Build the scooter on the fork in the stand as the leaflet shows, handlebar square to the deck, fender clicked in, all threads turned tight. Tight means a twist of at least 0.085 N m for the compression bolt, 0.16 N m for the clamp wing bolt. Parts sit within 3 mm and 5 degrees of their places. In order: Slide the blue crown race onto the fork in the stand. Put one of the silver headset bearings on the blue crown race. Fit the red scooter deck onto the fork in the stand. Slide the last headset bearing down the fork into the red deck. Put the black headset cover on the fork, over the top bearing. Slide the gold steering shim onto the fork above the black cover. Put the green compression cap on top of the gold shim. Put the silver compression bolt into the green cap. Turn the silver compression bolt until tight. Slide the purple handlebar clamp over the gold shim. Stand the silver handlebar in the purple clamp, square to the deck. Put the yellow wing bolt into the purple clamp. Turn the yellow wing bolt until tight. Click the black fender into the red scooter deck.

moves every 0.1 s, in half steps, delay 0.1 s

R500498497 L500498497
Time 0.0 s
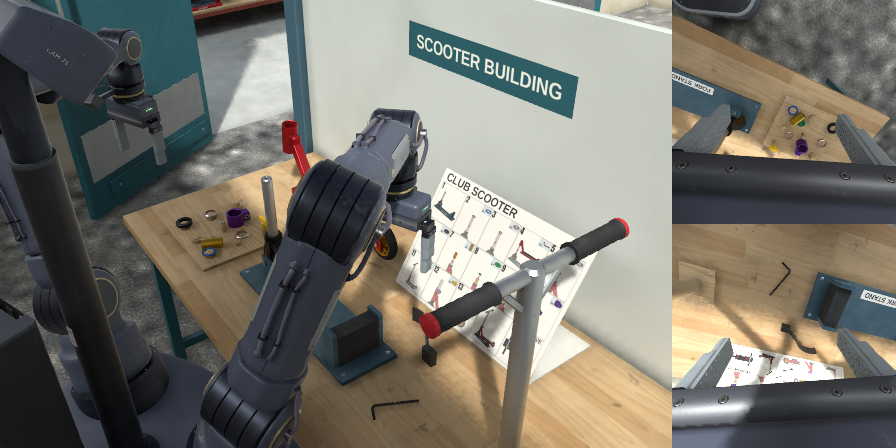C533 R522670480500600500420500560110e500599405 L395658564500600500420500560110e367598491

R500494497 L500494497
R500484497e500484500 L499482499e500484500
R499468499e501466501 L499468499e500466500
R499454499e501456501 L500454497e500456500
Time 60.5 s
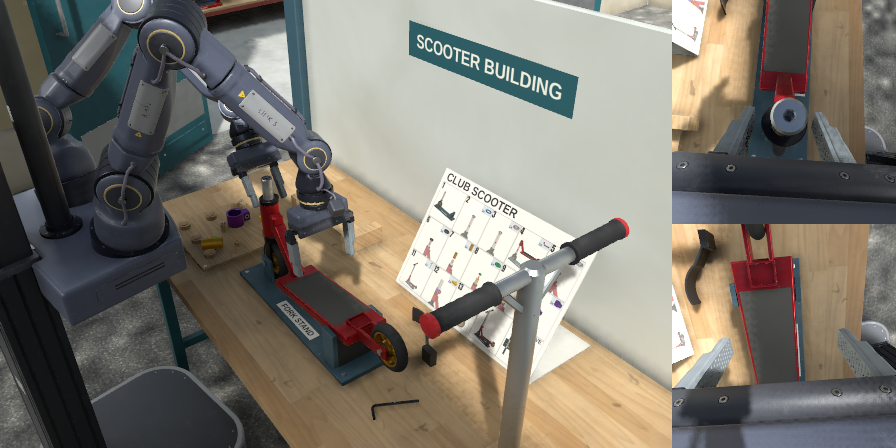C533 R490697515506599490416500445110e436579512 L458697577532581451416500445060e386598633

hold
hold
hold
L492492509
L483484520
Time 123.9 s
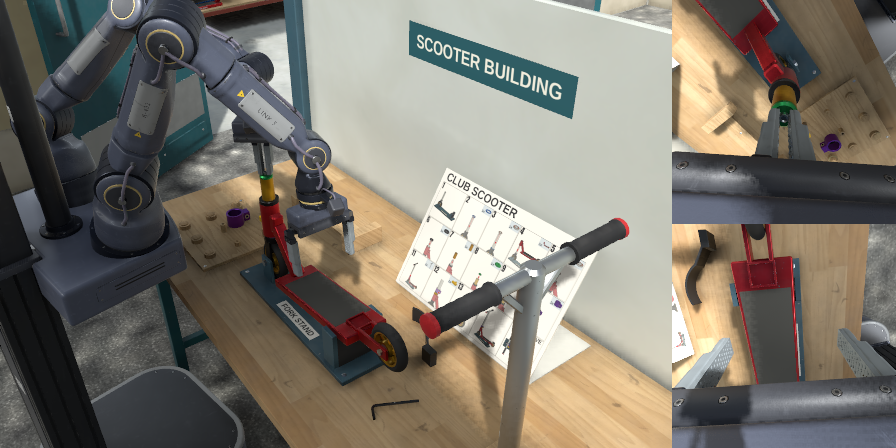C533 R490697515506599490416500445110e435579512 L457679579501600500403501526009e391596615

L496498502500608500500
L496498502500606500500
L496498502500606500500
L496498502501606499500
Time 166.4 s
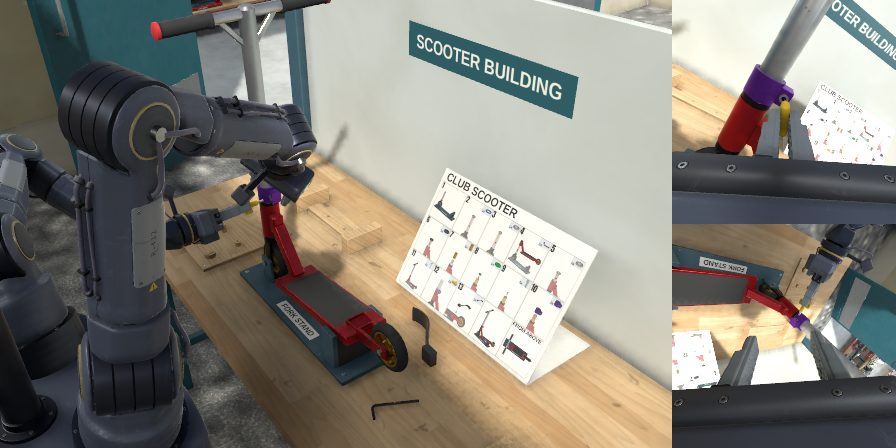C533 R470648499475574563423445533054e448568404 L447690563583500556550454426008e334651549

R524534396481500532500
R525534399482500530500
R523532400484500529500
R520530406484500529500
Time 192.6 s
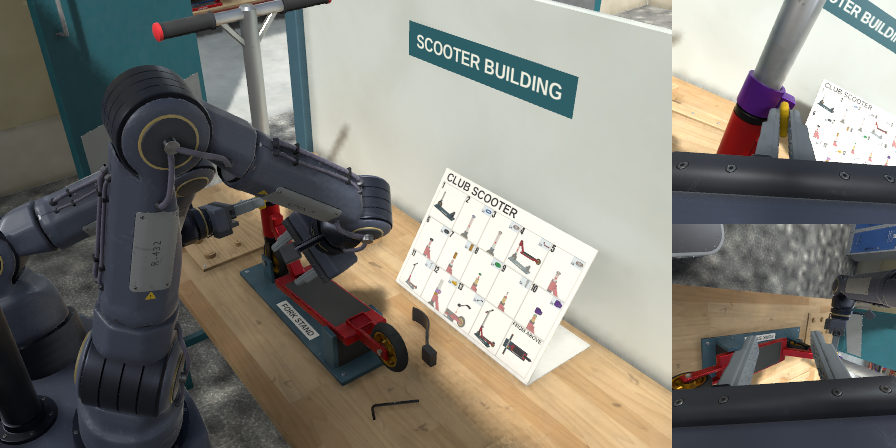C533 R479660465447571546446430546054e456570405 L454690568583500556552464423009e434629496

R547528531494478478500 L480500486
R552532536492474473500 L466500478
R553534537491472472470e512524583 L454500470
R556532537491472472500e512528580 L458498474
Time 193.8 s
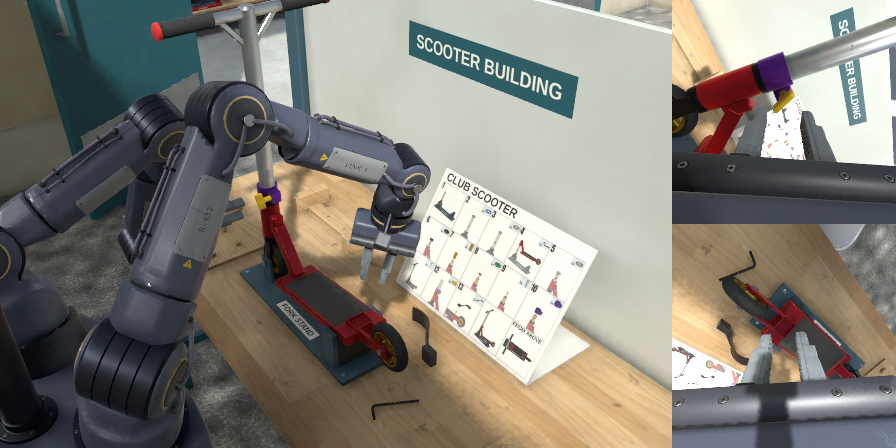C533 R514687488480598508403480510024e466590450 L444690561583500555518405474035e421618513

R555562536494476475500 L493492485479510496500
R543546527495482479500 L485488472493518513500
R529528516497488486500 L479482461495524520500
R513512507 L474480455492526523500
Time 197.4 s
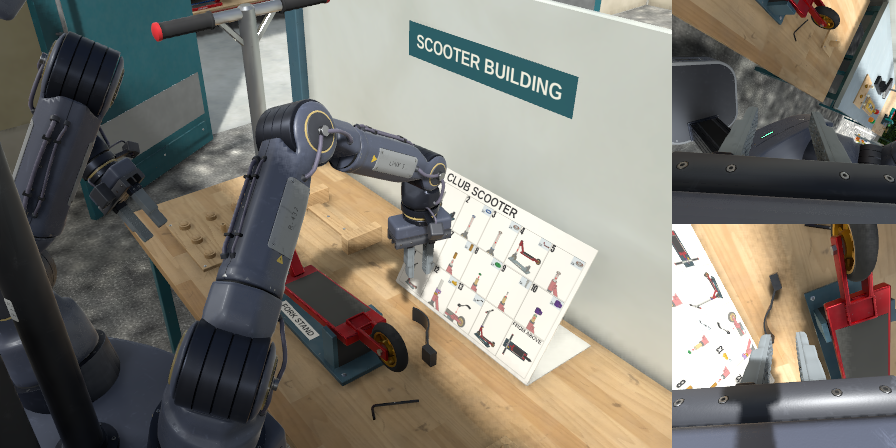C533 R536702513499600501405500468024e485604465 L416666501562571466563430467054e414579469

hold
hold
hold
hold
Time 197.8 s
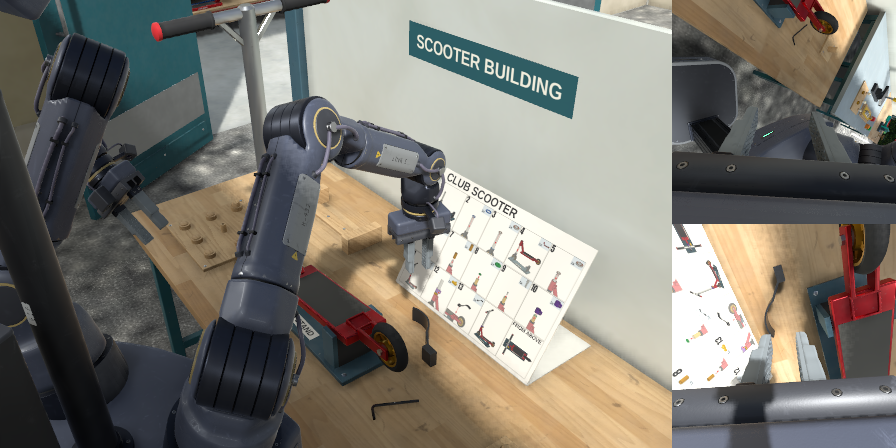C533 R535702515500600500406500465024e488604466 L416666500563571468564429469054e416579467

hold
R503516506
R506536514
R512564525500498500500
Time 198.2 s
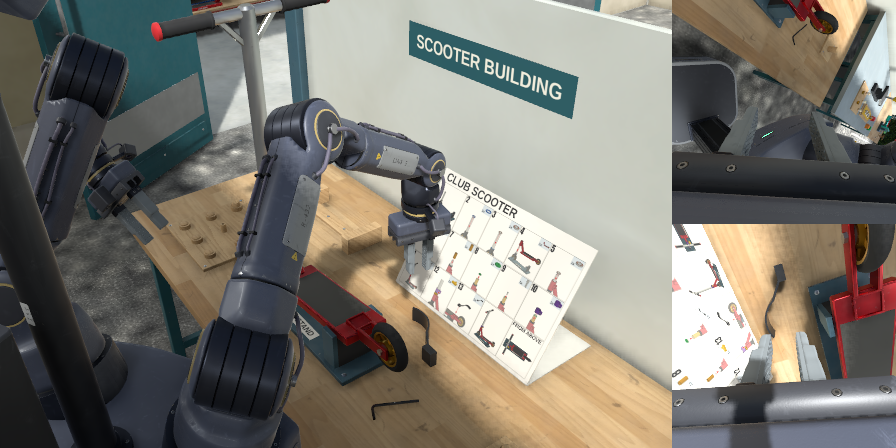C533 R536704516500600500406500465024e488605467 L416666500563571468564429469054e416579467

R518586536
R522598543
R521592545500498500500
R516572535
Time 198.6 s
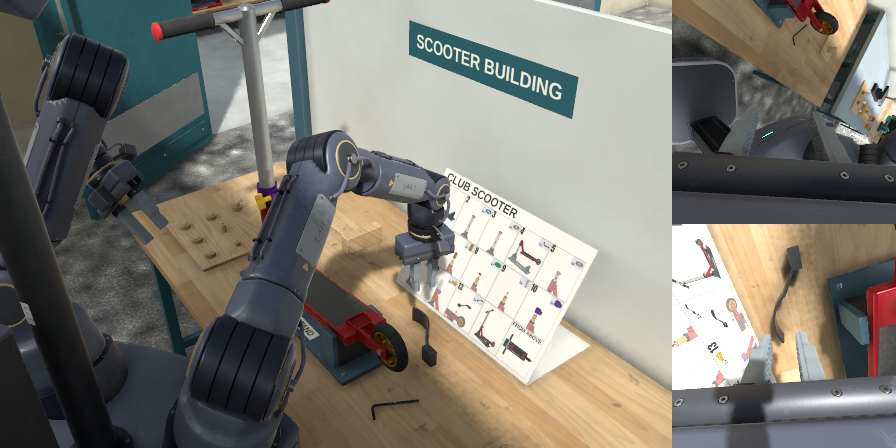C533 R540723524499600500407499464024e494621474 L416666500563571468564430469054e416579467

R510546524
R504520510
R501506501501500499500
hold
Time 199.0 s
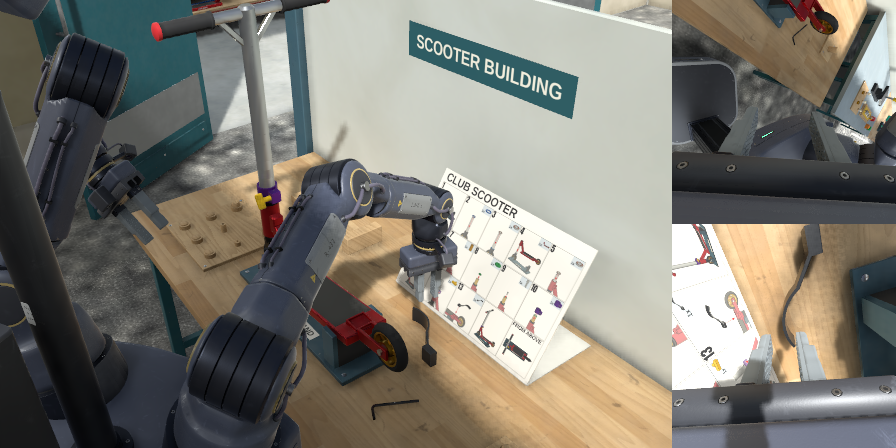C533 R542732529499600500407499464024e499634476 L416666500563571468564430469054e416579467

hold
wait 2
R497496500
hold
R499496499
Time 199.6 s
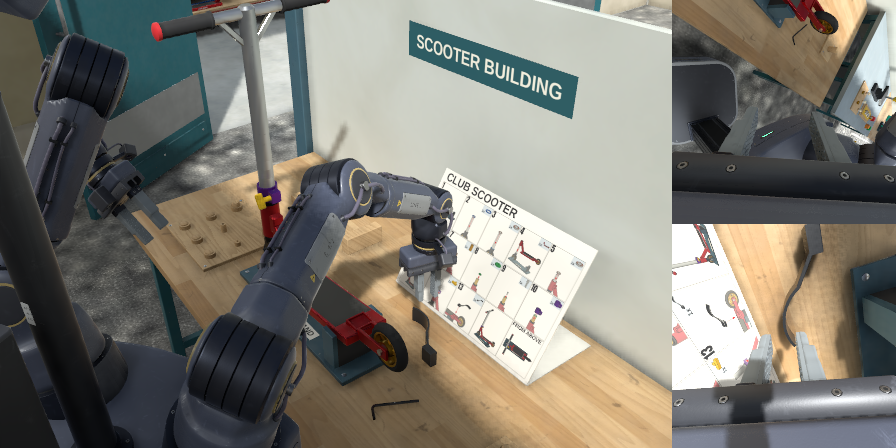C533 R542731529500600500407500464024e498634476 L416666500563571468564429469054e416579467

hold
hold
R499506499
R499514499
R499528499e499530507
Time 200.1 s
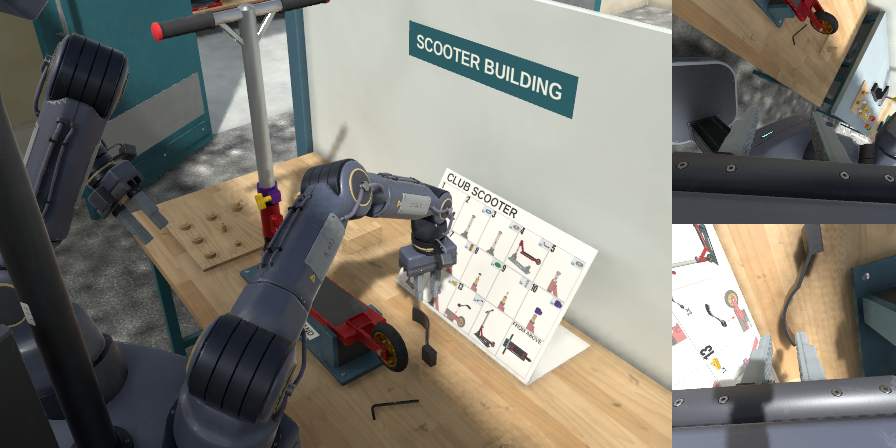C533 R542732529500600500407500464024e498634476 L416666500563571468564429469054e416579467

R499538499
R499544499
R499544499
R499544499
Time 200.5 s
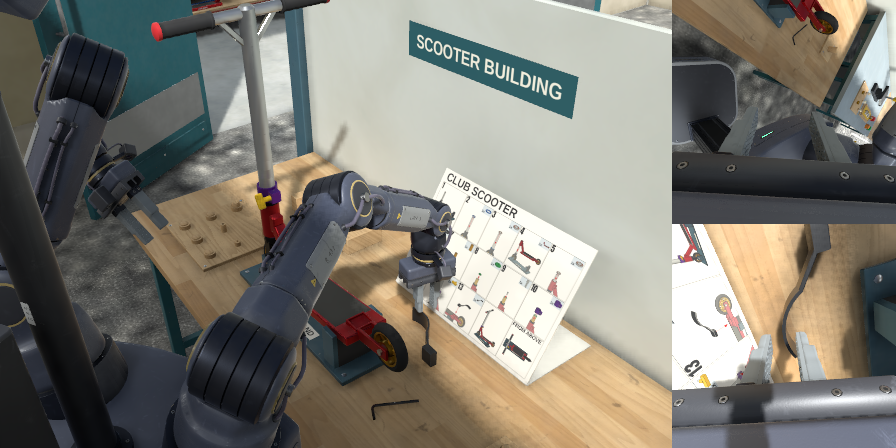C533 R542740529500600500407500464024e499640477 L416666500563571468564429469054e416579467

R499540499
R500528497
R500516497
R499506499
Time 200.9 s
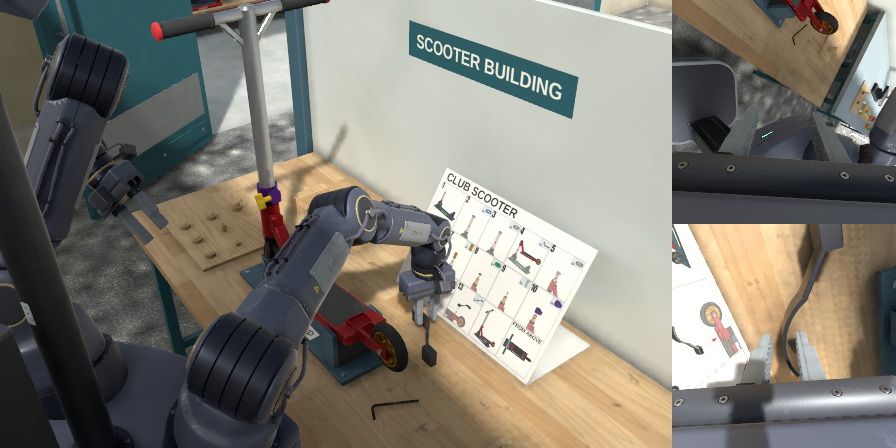C533 R542748529500600500407500464024e500647477 L416666500563571468564430469054e416579467

hold
hold
R499498499500500500494
hold
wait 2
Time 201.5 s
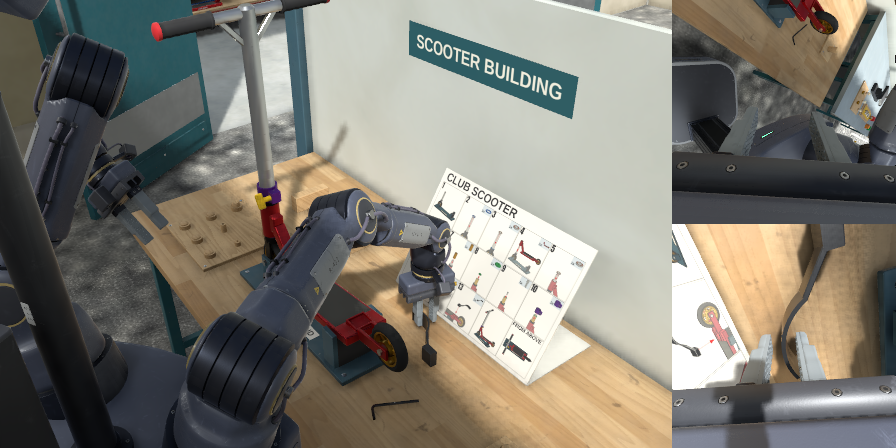C533 R542749529500600500407500464024e500648477 L416666500563571468564429469054e416579467

R500498497500500500494
hold
R499498499500500500496
hold
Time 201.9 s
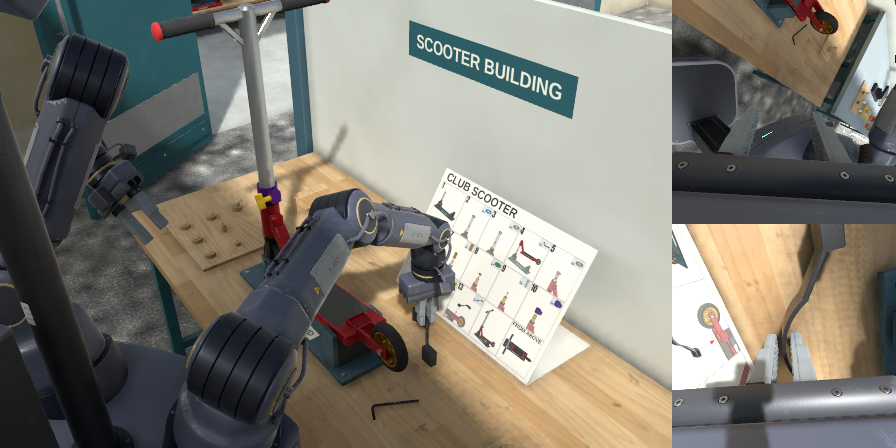C533 R542749529500600500407500464008e500648477 L416666500563571468564429469054e416579467

R499498499500500500497
hold
hold
hold
R500498497500500500497
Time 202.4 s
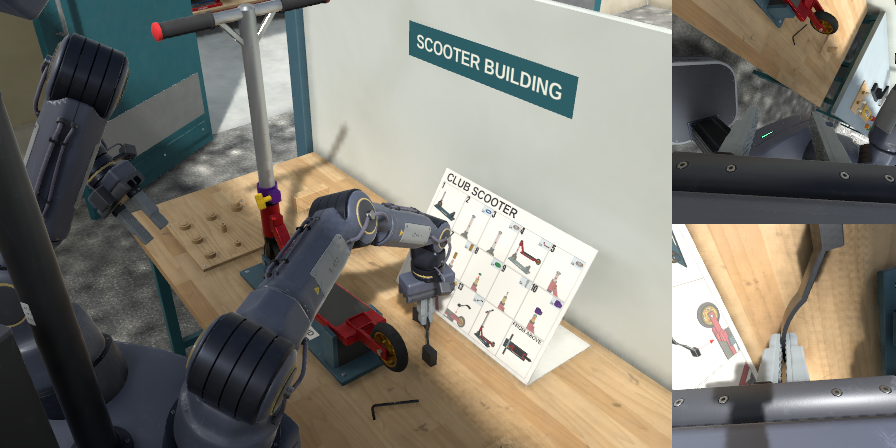C533 R542749529500600500407500464004e500648477 L416666500563571468564429469054e416579467

hold
hold
R499498499500500500504
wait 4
R499482499
R499462499
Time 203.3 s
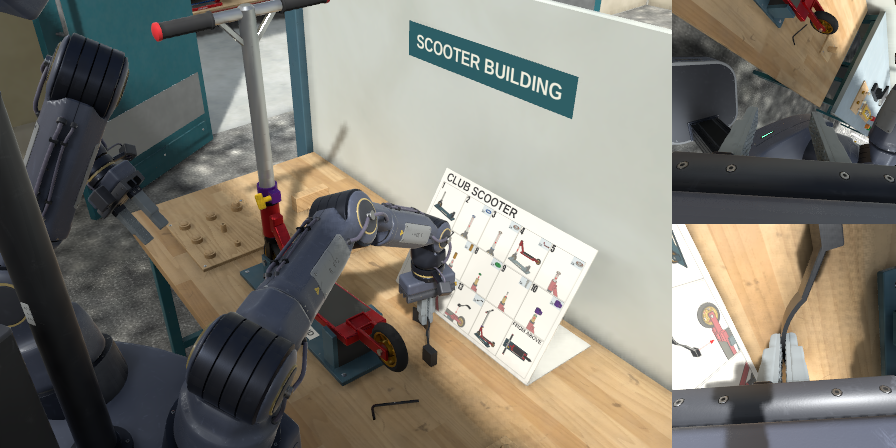C533 R542749529500600500407499464004e500649477 L416666500563571468564429469054e416579467

R499432499
R500408497
R500392497
R499386499e483430489
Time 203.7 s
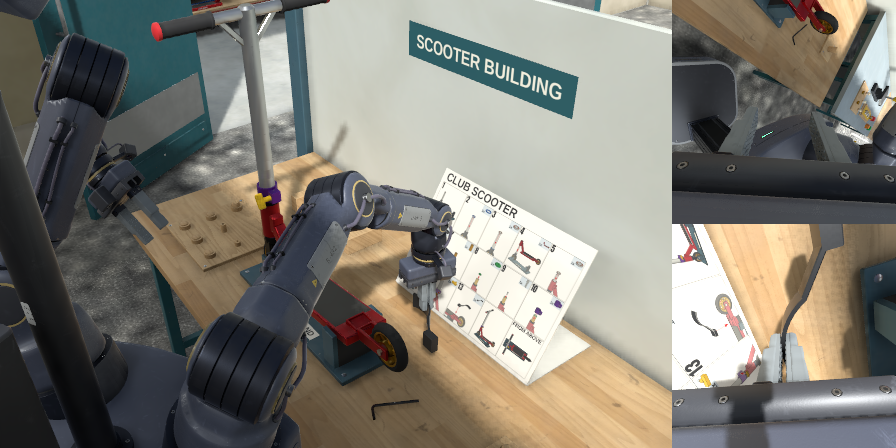C533 R542736529500600500407500464004e499638477 L416666500563571468564429469054e416579467

R499386499e480436486
R497392497500498500500
R493398496503494500500
R483414492504490501500
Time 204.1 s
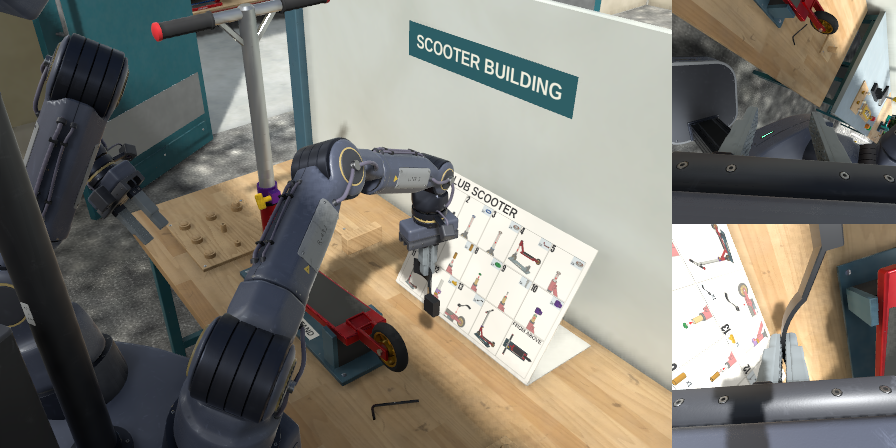C533 R542713529500600500407500463004e495622474 L416666500563571468564429469054e416579467

R469438489508480500500
R459456485511472500500
R452466484514468500500
R450470483516466501500
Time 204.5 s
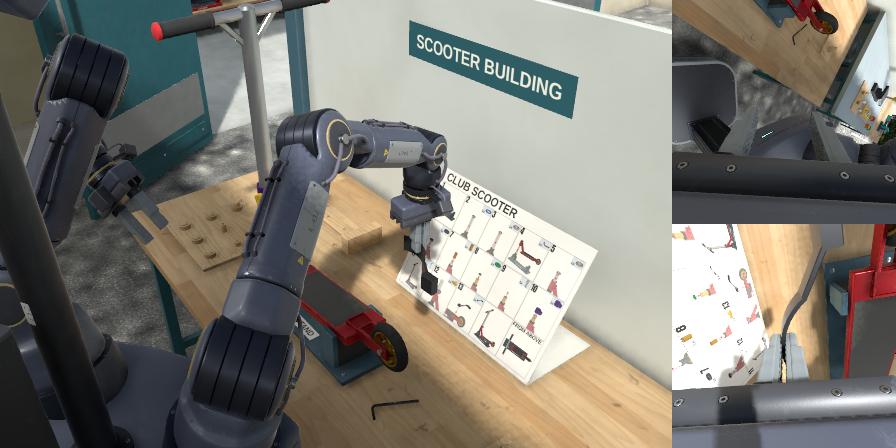C533 R536698527499600506413503451004e491608468 L416666500563571468564429469054e416579467

R447472483517464502500e485444461
R450472483516466501500
R450472483516466501500
R450470483516466501500
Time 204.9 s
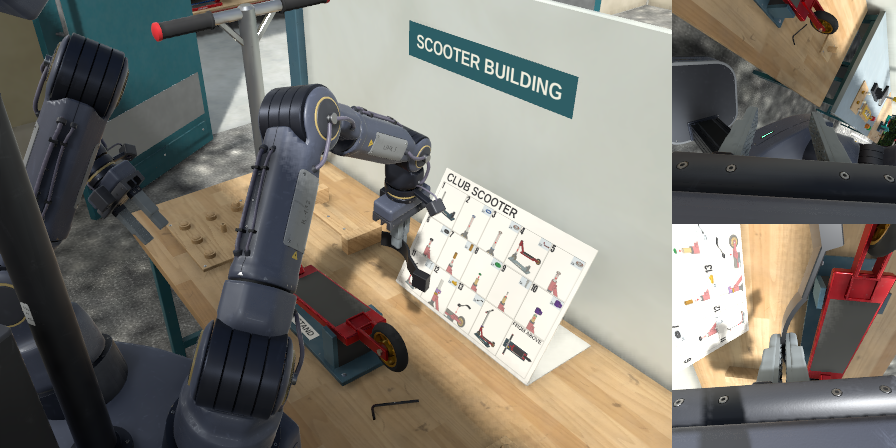C533 R525693524496598518428509431004e488595459 L416666500563571468564429469054e416579467

R447470483516466501500
R447472483516466501500
R447470480517464502500
R449470481517466502500 L501498499
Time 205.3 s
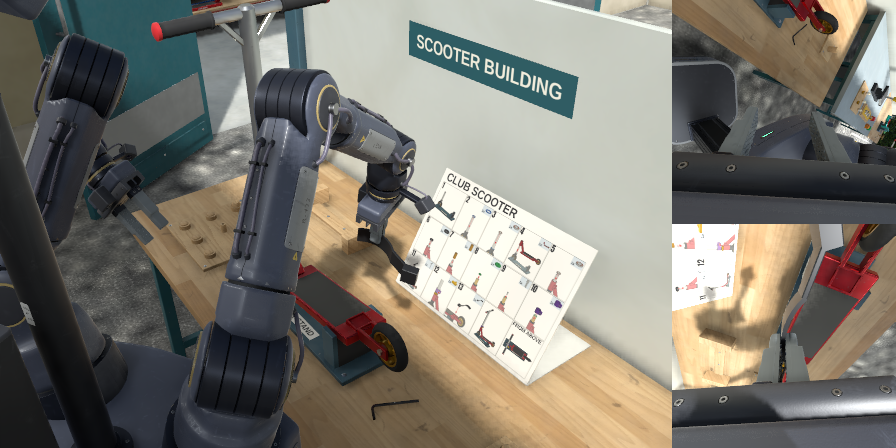C533 R514687521489595528448518417004e489586449 L416666500563571468564429469054e416579467

R449470481516466501500 L513494504
R447472480516466501500 L529488511
R447474480516466501500 L557480521
R446476481517464502500 L581474531500500500497e532512478
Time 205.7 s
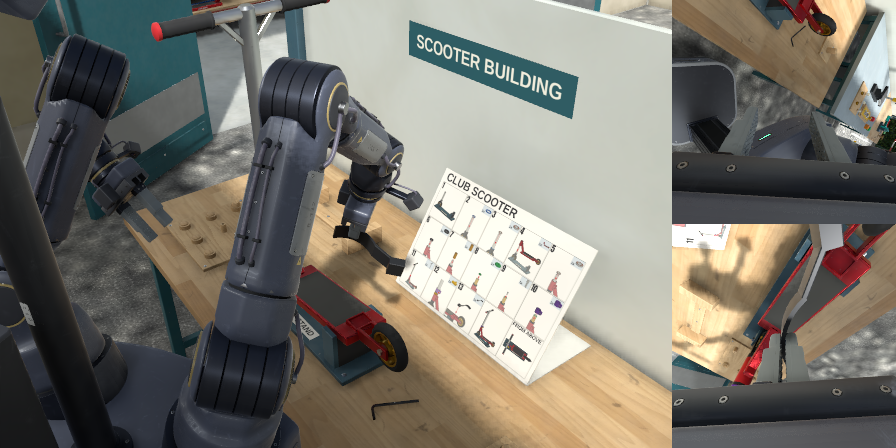C533 R504681517480592535470529409004e492580438 L419665501563571468564430469054e417579466

R449478481516466501500 L596474536e536518482
R447482480516466501500 L598478539501498499500e535520489
R446482479517464500500 L600492540e538524501
R446482479518464501500 L600508540e540532513
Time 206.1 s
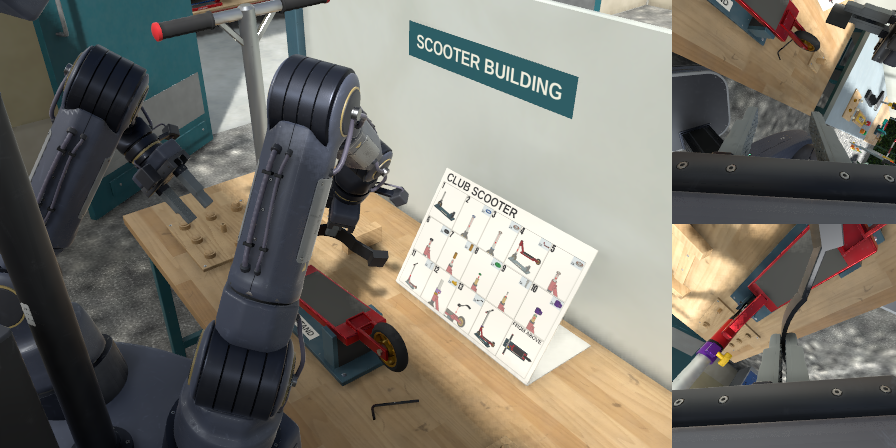C533 R492676514470587540494540408004e495577430 L438660509562571468564430469053e424583462

R447482480517466502500 L596520539e537536519
R447482480516466501500 L590524536e536538520
R446482479516466501500 L567518528
R444482477516466501500 L543512519
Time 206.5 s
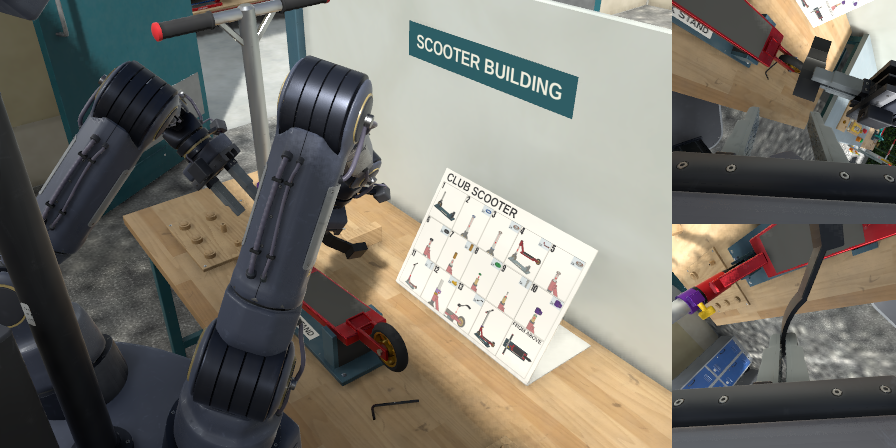C533 R481673510459581541516551416004e498576424 L459663517563571468564430469051e433590465

R444482477516466501500 L517504508
R446482479516464501500
R444484477517464502500 L497500500
R447484477517466502500e520506491
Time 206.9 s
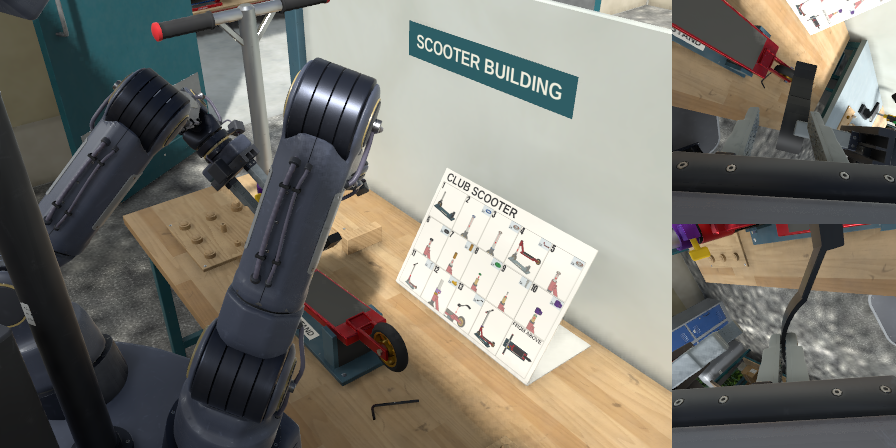C533 R470669505448576538537560429004e500576421 L465665520563571469564430469051e435592466

R449484479516468501500e528510491
R451484478514468500500e538516492
R463488484511476500500e535516495
R477490489507486501500e525512499
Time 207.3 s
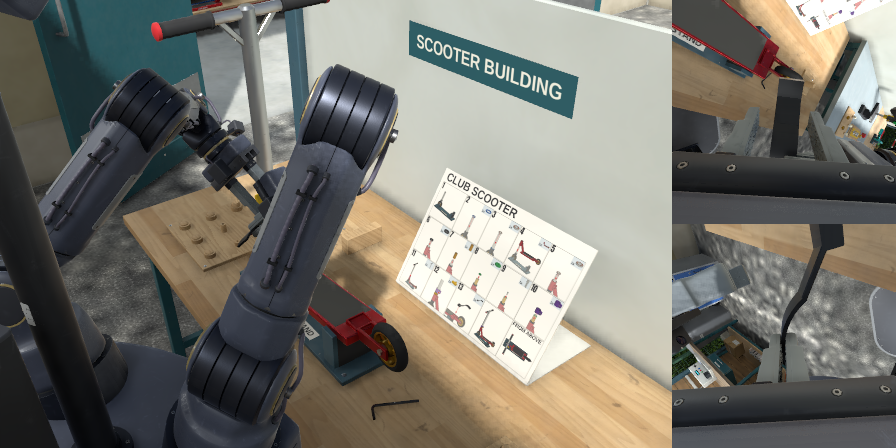C533 R459666501439572533552568448004e506578419 L465665520563571469564429469051e435592466

R487494493504492501500
hold
hold
hold
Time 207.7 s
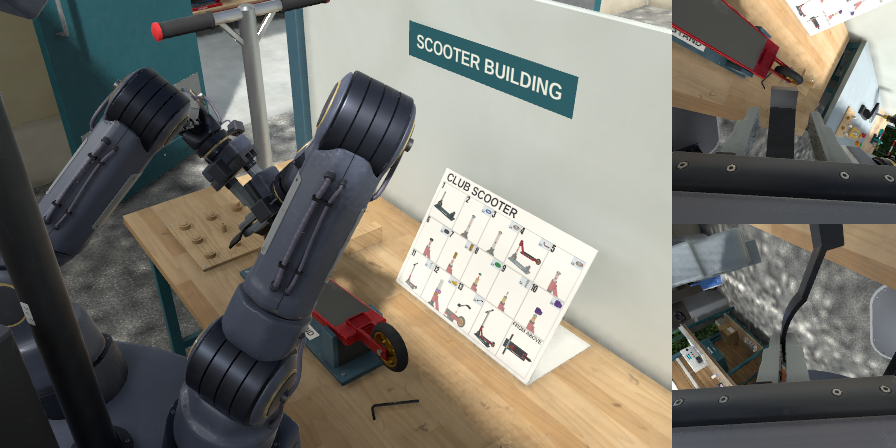C533 R456665499436570531555570454004e509579419 L465665520563571469564429469051e435592466

hold
hold
R499500499 L496498499
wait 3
L503504497
L507508496
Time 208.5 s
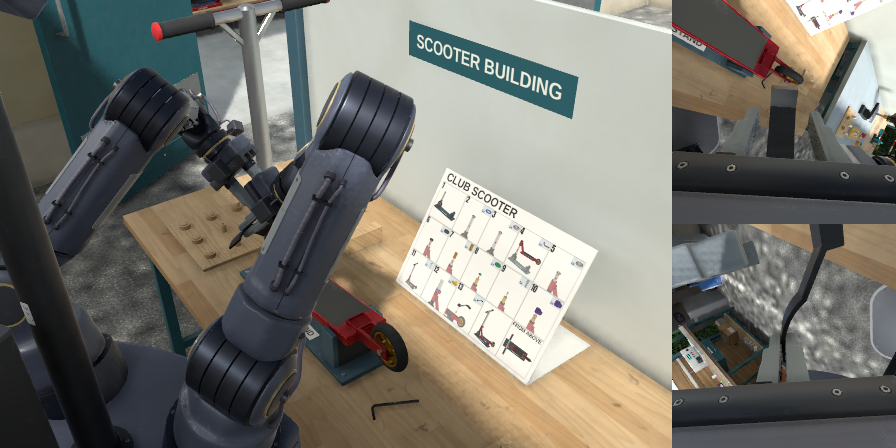C533 R456665499436570531555570454004e509580419 L465665520563571469564429469051e435592466

L514516491500498500500
L520522488499498501500
L522526485
L524526487
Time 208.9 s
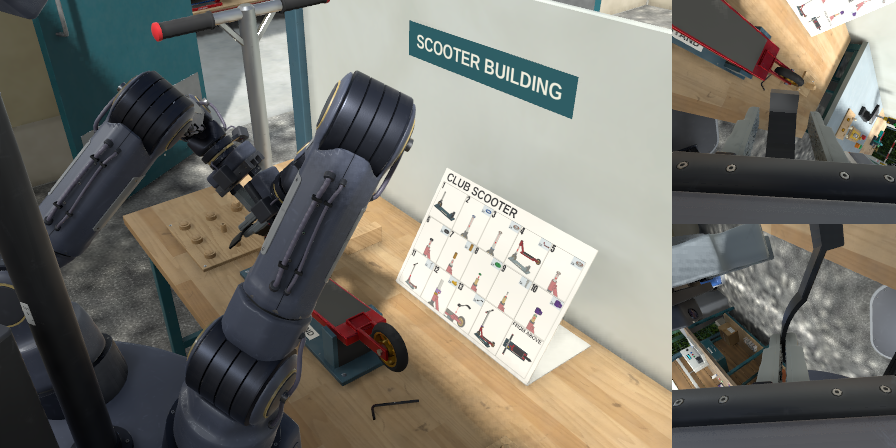C533 R456665499436570531555570454004e509579419 L468669518563571469564430470051e436594466

L521526487
L520524488e517518494
L515518490
L510510493
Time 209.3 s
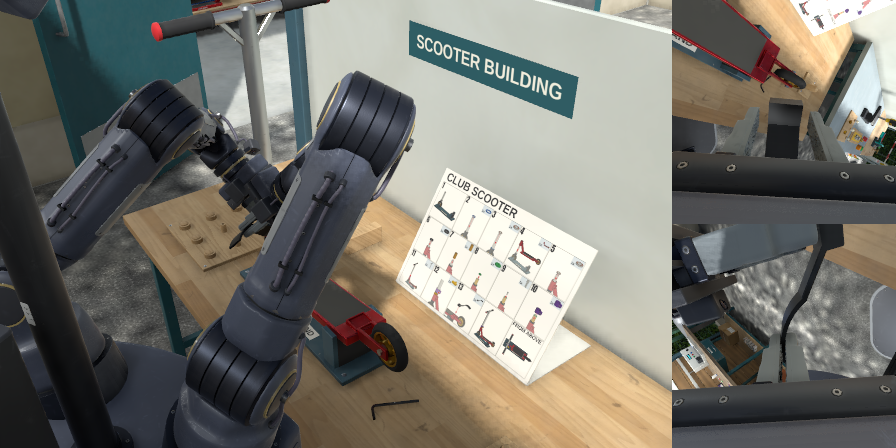C533 R456665499436570531555570454004e509580419 L473674516563571469565430470051e440597465

R496498499
hold
L499498499500500500460
L499498499500500500460
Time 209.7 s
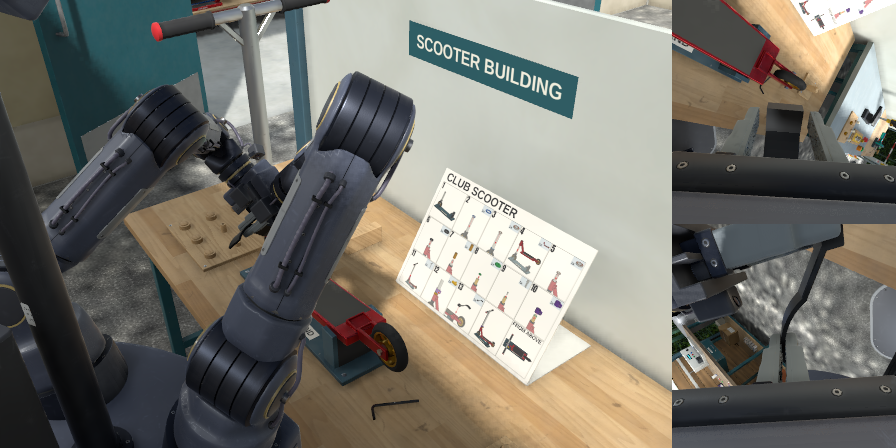C533 R456665499436570531555570454004e509580419 L474676515563571469564430470051e441598464

L499498499500500500460
L497498500500500500460
L499498499500500500464
hold
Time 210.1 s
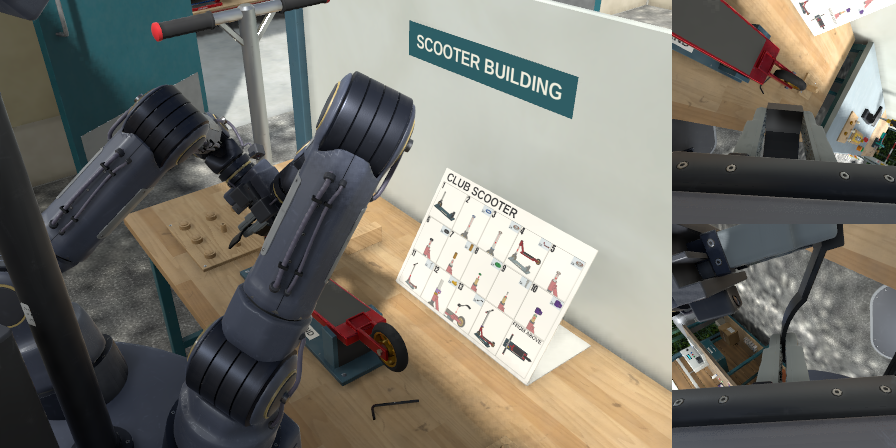C533 R456665499436570531555570454004e509580419 L474676515563571469565430470035e441598464

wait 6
R499500499500500500510
hold
hold
hold
L496498499
hold
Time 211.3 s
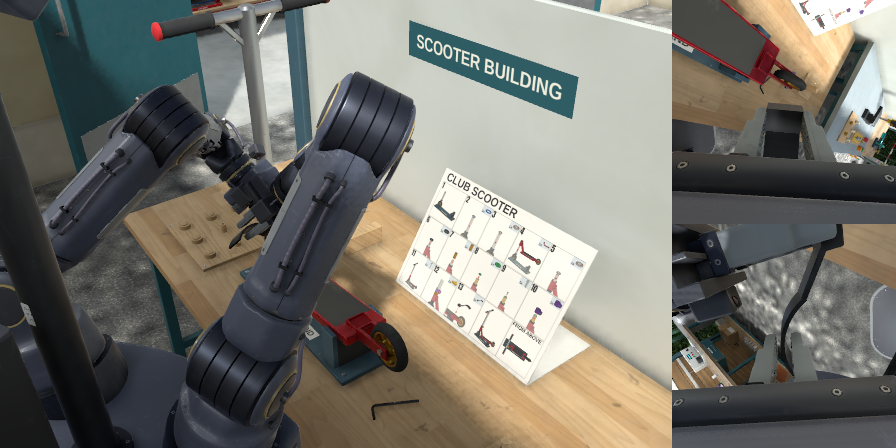C533 R456666499436570531554570454014e509580419 L474676515563571469565430470035e441598464

R503492497
R511482491e507500481
R531466482e513498460
R550448473e507492440
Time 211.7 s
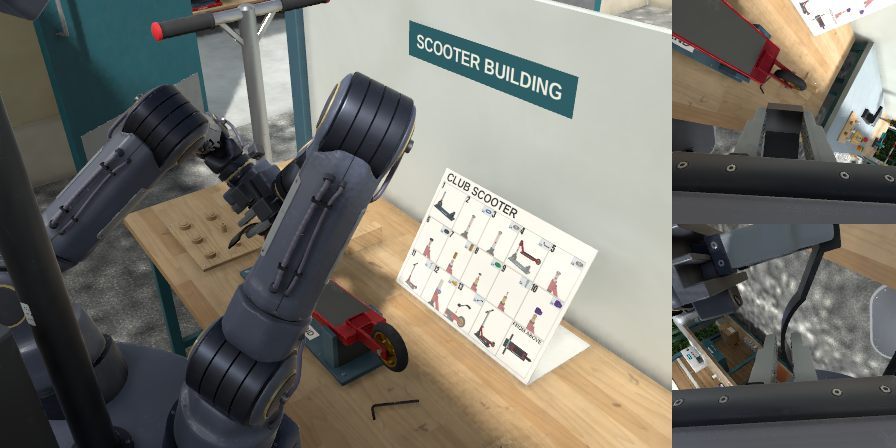C533 R457664499436570531554570454014e509579417 L474676515563571469565430470035e441598464

R566442463e494486434 L501500499500498500500
R568454455e493488435 L506502497500494503500
R568468452e506498439 L508504494499490507500
R564480453e517510444 L514508494500486511500
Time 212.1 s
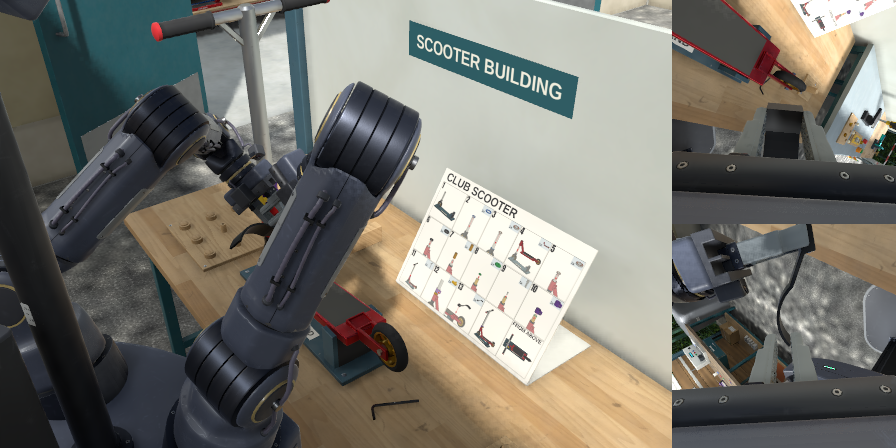C533 R470654492436570531554570454014e509577403 L475676515563572470566430471035e441598463

R563486455e526516447 L517512494499484513500
R560488455e527520448 L518512493500482514500
R563488455500500500500e527524448 L520512494499480516500
R567486450e527528446 L522514491499478518500
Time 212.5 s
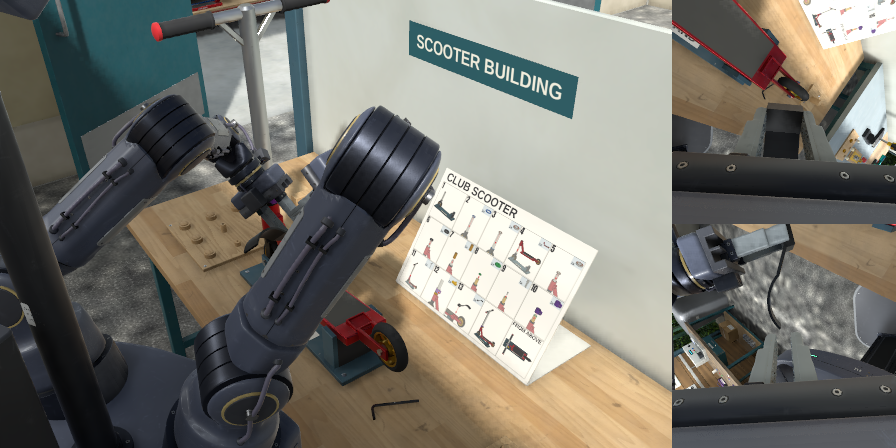C533 R484650482436570531555570454014e513580391 L479679514559577476575437479035e444599457

R570486447e528530444 L525516491500478520500
R574486443e528534444 L528518491499474521500
R564488450e523532453 L529520489498472523500
R544490465e516524469 L528520488501472523500
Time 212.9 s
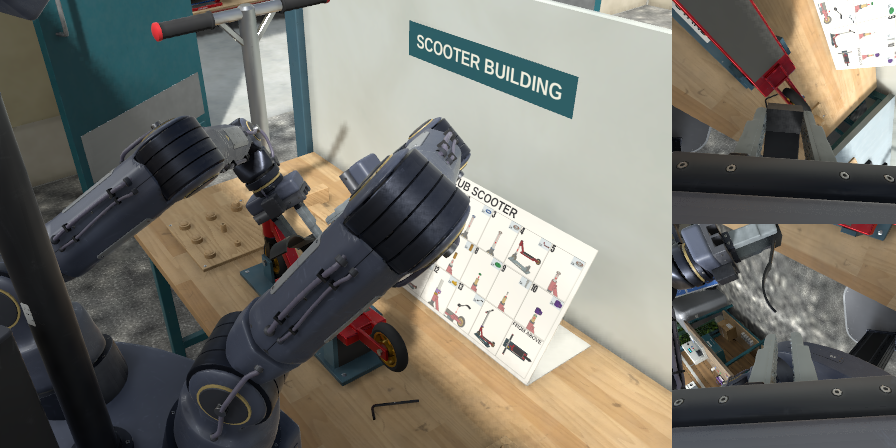C533 R499647471436570531555570454014e518586379 L485683512550585485586449494035e448604448

R522494483e512514484 L528524488501472523500
L528532488498472523500
R497498497 L529540489498470523500
L528546488499470524500
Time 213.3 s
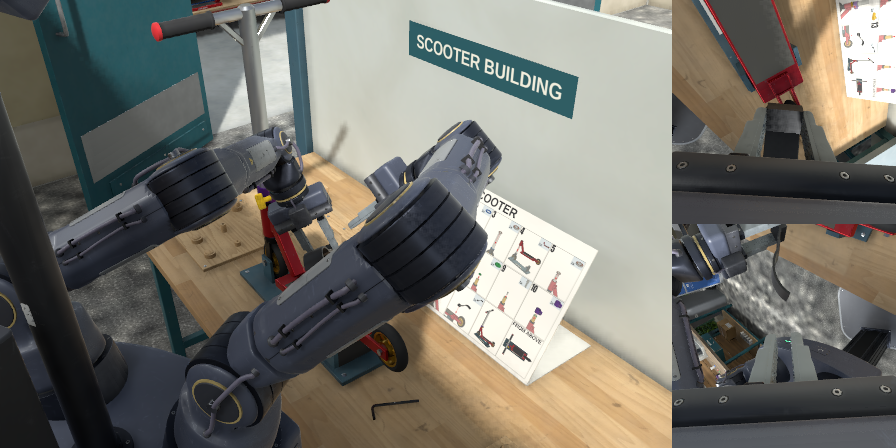C533 R506646466436570531554570454014e520589375 L492688510537593494593464513035e453612440

L529548487499472524500
L529548487498472523500
L529548487498470523500
L527546487498470523500
